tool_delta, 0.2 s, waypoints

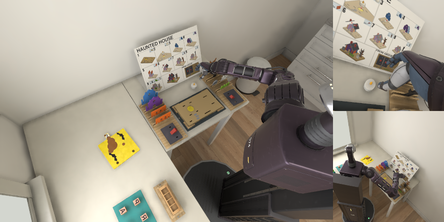R 223 813 742, -25 97 5, -26 -12 96, 54, tips 13 8 105, 20 75 106, 5 74 105, -8 34 55, -18 33 50. Base. Camera 921, 3 86 51, 100 -3 0

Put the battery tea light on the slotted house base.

R493495537511503500506t500496499i500501499m500502500r500500501l500500501
